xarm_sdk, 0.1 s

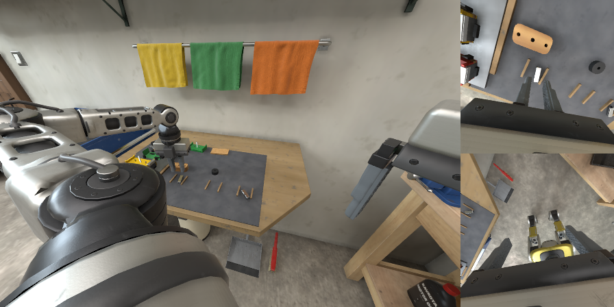R 278 29 281, 0 0 -100, 0 -100 0, 110. L 185 574 66, 0 0 -100, 81 -58 0, 24. Base. Head 56 32. Camera 90 74 430, 47 70 -54, 83 -56 0
right.set_servo_cartesian([278.1, 28.7, 281.3, 179.9, 0.0, 0.0])
right.set_gripper_position(850)
left.set_servo_cartesian([185.1, 573.7, 65.6, 179.8, -0.1, 54.5])
left.set_gripper_position(185)
base.move(0.0, 0.0, 0.0)
head.move(56.0, 32.4)

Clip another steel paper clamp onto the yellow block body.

right.set_servo_cartesian([278.1, 28.8, 281.7, 180.0, 0.0, 0.0])
left.set_servo_cartesian([185.6, 572.0, 60.3, 179.9, -0.1, 54.9])
